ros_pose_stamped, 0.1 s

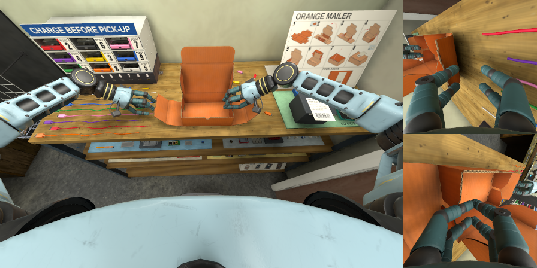R 500 -117 916, 10 73 -68, -13 69 71, 0, tips 18 0 127, 19 9 131, -19 7 132, -19 -2 130. L 505 216 894, 8 -73 -68, 7 68 -73, 37, tips 19 26 131, 19 -26 131, -19 -26 131, -19 26 131. Base. Camera 117 0 1352, 48 -1 -88, -2 -100 0
right_pose: {position: {x: 0.4999, y: -0.1169, z: 0.9156}, orientation: {x: -0.039, y: 0.916, z: 0.393, w: 0.072}}
right_gripper: {position: 0.0000}
right_thumb: {thumb_x: 0.0176, thumb_y: 0.0004, thumb_z: 0.1267}
right_index: {index_x: 0.0186, index_y: 0.0087, index_z: 0.1315}
right_middle: {middle_x: -0.0186, middle_y: 0.0074, middle_z: 0.1318}
right_ring: {ring_x: -0.0186, ring_y: -0.0019, ring_z: 0.1299}
left_pose: {position: {x: 0.5046, y: 0.2161, z: 0.8940}, orientation: {x: 0.018, y: 0.916, z: -0.397, w: 0.051}}
left_gripper: {position: 0.0366}
left_thumb: {thumb_x: 0.0187, thumb_y: 0.0264, thumb_z: 0.1312}
left_index: {index_x: 0.0186, index_y: -0.0263, index_z: 0.1310}
left_middle: {middle_x: -0.0186, middle_y: -0.0264, middle_z: 0.1314}
left_ring: {ring_x: -0.0186, ring_y: 0.0262, ring_z: 0.1310}
base: {forward: 0.0000, left: 0.0000, turn_left: 0.000}

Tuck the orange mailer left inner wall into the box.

right_pose: {position: {x: 0.4970, y: -0.1158, z: 0.9075}, orientation: {x: -0.036, y: 0.914, z: 0.398, w: 0.068}}
right_thumb: {thumb_x: 0.0186, thumb_y: 0.0130, thumb_z: 0.1193}
right_index: {index_x: 0.0186, index_y: -0.0256, index_z: 0.1090}
right_middle: {middle_x: -0.0186, middle_y: -0.0275, middle_z: 0.1085}
right_ring: {ring_x: -0.0186, ring_y: 0.0267, ring_z: 0.1094}
left_pose: {position: {x: 0.5064, y: 0.2106, z: 0.8933}, orientation: {x: 0.024, y: 0.916, z: -0.397, w: 0.053}}
left_thumb: {thumb_x: 0.0187, thumb_y: 0.0266, thumb_z: 0.1307}
left_index: {index_x: 0.0186, index_y: -0.0265, index_z: 0.1308}
left_ring: {ring_x: -0.0186, ring_y: 0.0261, ring_z: 0.1307}
base: {forward: 0.0000, left: -0.0001, turn_left: 0.000}
